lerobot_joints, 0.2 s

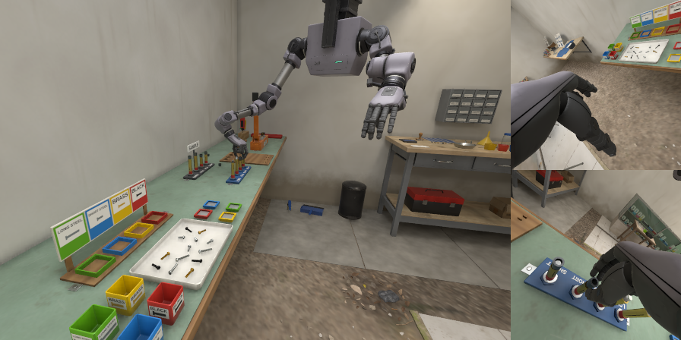R joints 21 17 55 46 -100 -128, 399 -347 92, 1 1 -100, -46 89 0, 24, tips 15 27 125, 22 66 126, 5 66 125, -11 40 66, -27 37 60. L joints 25 25 91 25 -79 1, 593 425 354, 0 0 -100, -100 0 0, 96, tips 15 12 123, 26 -105 124, 5 -106 125, -16 -106 122, -40 -102 103. Torso joints 717. Base. Camera 1387 642 464, -72 -63 -31, -66 75 2
{"right_j1.pos": 20.7, "right_j2.pos": 17.0, "right_j3.pos": 55.3, "right_j4.pos": 45.9, "right_j5.pos": -100.1, "right_j6.pos": -127.8, "right_grip.pos": 25, "right_thumb_x.pos": 15.1, "right_thumb_y.pos": 27.2, "right_thumb_z.pos": 124.6, "right_index_x.pos": 22.2, "right_index_y.pos": 66.2, "right_index_z.pos": 125.6, "right_middle_x.pos": 5.0, "right_middle_y.pos": 66.0, "right_middle_z.pos": 125.2, "right_ring_x.pos": -11.3, "right_ring_y.pos": 39.8, "right_ring_z.pos": 66.0, "right_little_x.pos": -27.0, "right_little_y.pos": 37.3, "right_little_z.pos": 59.5, "left_j1.pos": 24.5, "left_j2.pos": 24.8, "left_j3.pos": 91.4, "left_j4.pos": 24.7, "left_j5.pos": -78.8, "left_j6.pos": 0.6, "left_grip.pos": 100, "left_thumb_x.pos": 15.0, "left_thumb_y.pos": 12.0, "left_thumb_z.pos": 123.1, "left_index_x.pos": 25.9, "left_index_y.pos": -105.4, "left_index_z.pos": 124.4, "left_middle_x.pos": 5.0, "left_middle_y.pos": -106.2, "left_middle_z.pos": 125.3, "left_ring_x.pos": -16.1, "left_ring_y.pos": -106.3, "left_ring_z.pos": 121.7, "left_little_x.pos": -39.7, "left_little_y.pos": -102.0, "left_little_z.pos": 103.2, "t1.pos": 717.3, "forward.pos": 0.0, "left.pos": 0.0, "turn_left.pos": 0.0}

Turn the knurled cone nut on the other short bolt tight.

{"right_j1.pos": 21.0, "right_j2.pos": 16.9, "right_j3.pos": 54.9, "right_j4.pos": 45.5, "right_j5.pos": -100.5, "right_j6.pos": -127.8, "right_grip.pos": 26, "right_thumb_x.pos": 14.7, "right_thumb_y.pos": 27.7, "right_thumb_z.pos": 124.5, "right_index_x.pos": 22.2, "right_index_y.pos": 66.7, "right_index_z.pos": 125.6, "right_middle_x.pos": 5.0, "right_middle_y.pos": 65.2, "right_middle_z.pos": 124.9, "right_ring_x.pos": -11.5, "right_ring_y.pos": 40.2, "right_ring_z.pos": 65.2, "right_little_x.pos": -27.4, "right_little_y.pos": 37.7, "right_little_z.pos": 58.7, "left_j1.pos": 24.5, "left_j2.pos": 24.9, "left_j3.pos": 91.4, "left_j4.pos": 24.8, "left_j5.pos": -78.8, "left_j6.pos": 0.6, "left_grip.pos": 100, "left_thumb_x.pos": 15.0, "left_thumb_y.pos": 11.9, "left_thumb_z.pos": 123.1, "left_index_x.pos": 25.9, "left_index_y.pos": -105.4, "left_index_z.pos": 124.4, "left_middle_x.pos": 5.0, "left_middle_y.pos": -106.2, "left_middle_z.pos": 125.3, "left_ring_x.pos": -16.1, "left_ring_y.pos": -106.3, "left_ring_z.pos": 121.7, "left_little_x.pos": -39.7, "left_little_y.pos": -102.0, "left_little_z.pos": 103.2, "t1.pos": 717.3, "forward.pos": -0.1, "left.pos": -0.1, "turn_left.pos": 0.0}
